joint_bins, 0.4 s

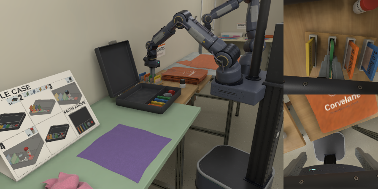R joints -44 19 -10 110 -15 63 42, 349 -49 223, 0 0 -100, 0 -100 0, 110. L joints 0 51 -11 72 -13 56 96, 585 270 60, 0 0 -100, 99 10 0, 5. Torso joints 569. Base. Camera -459 1364 514, 68 -63 -37, -69 -72 -4

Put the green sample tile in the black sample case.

128 128 128 128 128 128 128 255 125 120 127 127 129 138 128 0 128 128 128 128
